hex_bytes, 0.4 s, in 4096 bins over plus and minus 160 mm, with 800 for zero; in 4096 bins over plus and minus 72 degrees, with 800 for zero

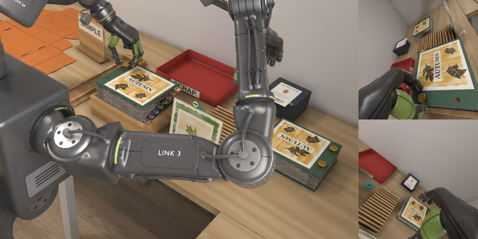R 201 527 880, -1 100 1, 60 0 80, 96, tips 15 -12 123, 21 106 124, 4 106 125, -13 107 122, -28 104 102. L -115 711 1181, 1 100 0, -99 1 15, 29, tips 17 -25 123, 23 -70 127, 6 -68 125, -10 -40 63, -22 -39 56. Base. Camera 1632, 4 62 79, 100 -7 0

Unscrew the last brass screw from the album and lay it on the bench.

8018098048008008000008008008008008008008008008008008008008008008007FC80381A800800800AFE80080080080180F7F87FD8357EF8018028207FC801821800800800
